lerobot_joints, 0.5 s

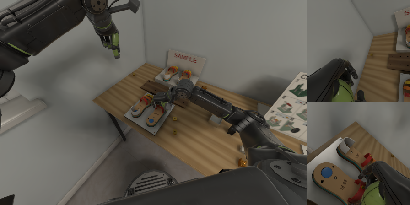R joints 46 44 -49 116 56 -72 12, 456 -121 56, 1 -1 -100, 71 70 0, 42, tips 15 7 124, 15 83 125, 6 44 66, -10 41 59, -21 40 53. L joints 107 19 -77 79 70 -92 58, 571 46 331, 0 0 -100, -100 0 0, 16, tips 17 -25 106, 17 -69 107, 6 -44 74, -10 -40 66, -21 -39 59. Torso joints 369. Base. Head -11 49. Camera 100 -16 535, 64 -13 -75, -20 -98 0
{"right_j1.pos": 45.6, "right_j2.pos": 43.9, "right_j3.pos": -49.2, "right_j4.pos": 116.4, "right_j5.pos": 56.2, "right_j6.pos": -72.1, "right_j7.pos": 11.9, "right_grip.pos": 43, "right_thumb_x.pos": 14.9, "right_thumb_y.pos": 6.8, "right_thumb_z.pos": 124.2, "right_index_x.pos": 14.8, "right_index_y.pos": 83.4, "right_index_z.pos": 125.3, "right_middle_x.pos": 6.3, "right_middle_y.pos": 43.6, "right_middle_z.pos": 66.3, "right_ring_x.pos": -9.9, "right_ring_y.pos": 41.0, "right_ring_z.pos": 58.6, "right_little_x.pos": -21.4, "right_little_y.pos": 39.8, "right_little_z.pos": 52.9, "left_j1.pos": 107.2, "left_j2.pos": 18.5, "left_j3.pos": -77.4, "left_j4.pos": 79.5, "left_j5.pos": 70.4, "left_j6.pos": -92.4, "left_j7.pos": 58.2, "left_grip.pos": 17, "left_thumb_x.pos": 17.2, "left_thumb_y.pos": -25.4, "left_thumb_z.pos": 106.0, "left_index_x.pos": 17.0, "left_index_y.pos": -69.0, "left_index_z.pos": 107.2, "left_middle_x.pos": 6.2, "left_middle_y.pos": -43.5, "left_middle_z.pos": 74.4, "left_ring_x.pos": -9.8, "left_ring_y.pos": -40.4, "left_ring_z.pos": 66.1, "left_little_x.pos": -21.4, "left_little_y.pos": -38.8, "left_little_z.pos": 59.5, "t1.pos": 368.8, "forward.pos": 0.0, "left.pos": 0.0, "turn_left.pos": 0.0, "pan.pos": -11.4, "tilt.pos": 48.7}

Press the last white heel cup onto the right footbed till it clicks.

{"right_j1.pos": 48.0, "right_j2.pos": 44.0, "right_j3.pos": -48.1, "right_j4.pos": 116.4, "right_j5.pos": 58.7, "right_j6.pos": -74.3, "right_j7.pos": 11.8, "right_grip.pos": 41, "right_thumb_x.pos": 14.9, "right_thumb_y.pos": 9.0, "right_thumb_z.pos": 124.2, "right_index_x.pos": 14.8, "right_index_y.pos": 84.2, "right_index_z.pos": 125.3, "right_middle_x.pos": 6.3, "right_middle_y.pos": 43.7, "right_middle_z.pos": 74.0, "right_ring_x.pos": -9.9, "right_ring_y.pos": 40.3, "right_ring_z.pos": 63.9, "right_little_x.pos": -20.8, "right_little_y.pos": 38.9, "right_little_z.pos": 57.9, "left_j1.pos": 107.2, "left_j2.pos": 18.5, "left_j3.pos": -77.4, "left_j4.pos": 79.5, "left_j5.pos": 70.4, "left_j6.pos": -92.4, "left_j7.pos": 58.2, "left_grip.pos": 17, "left_thumb_x.pos": 16.5, "left_thumb_y.pos": -25.1, "left_thumb_z.pos": 106.0, "left_index_x.pos": 16.6, "left_index_y.pos": -68.9, "left_index_z.pos": 107.1, "left_middle_x.pos": 6.5, "left_middle_y.pos": -43.5, "left_middle_z.pos": 74.8, "left_ring_x.pos": -9.8, "left_ring_y.pos": -40.4, "left_ring_z.pos": 66.2, "left_little_x.pos": -21.2, "left_little_y.pos": -38.8, "left_little_z.pos": 59.5, "t1.pos": 368.8, "forward.pos": -0.1, "left.pos": 0.0, "turn_left.pos": 0.0, "pan.pos": -11.3, "tilt.pos": 48.7}
